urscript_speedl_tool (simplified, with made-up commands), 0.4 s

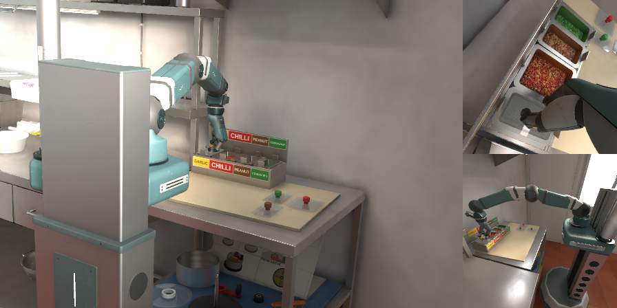R -55 494 1983, -44 81 37, 57 58 -59, 0, tips 39 47 119, 21 42 64, 5 43 114. Base. Camera 1395, 1 25 97, 100 -5 0

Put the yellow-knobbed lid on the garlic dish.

speedl(in_tool([0.000, 0.001, 0.002, 0.00, 0.00, 0.00]), a=5)
rq_move(255)
set_thumb([0.010, -0.012, 0.003])
set_index([0.000, 0.000, 0.000])
set_middle([0.000, 0.000, 0.000])
set_base([0.000, 0.000, 0.000])
